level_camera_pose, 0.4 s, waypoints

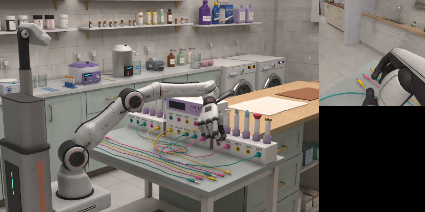R 289 623 1984, 32 91 -26, -39 -13 -91, 13, tips 24 42 155, 25 92 157, 9 61 105, -14 57 94, -30 55 84. Base. Camera 746, 0 22 98, 100 0 0
R572656746532591474461487409013t500500500i500500500m500500500r500500500l500500500 B500500500

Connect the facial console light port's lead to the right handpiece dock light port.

R580676730525589463439484422013i500499500m500501499
